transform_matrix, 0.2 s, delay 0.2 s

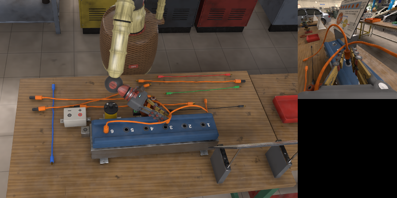R 774 28 1035, 52 79 -32, 84 -54 3, 21. Base. Camera 1589 -351 2262, -59 21 -78, 20 97 11
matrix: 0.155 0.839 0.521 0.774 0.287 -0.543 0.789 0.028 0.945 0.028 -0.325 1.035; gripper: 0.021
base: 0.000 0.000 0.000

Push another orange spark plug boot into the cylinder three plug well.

matrix: 0.135 0.838 0.528 0.776 0.247 -0.545 0.801 0.027 0.960 0.022 -0.281 1.026; gripper: 0.000
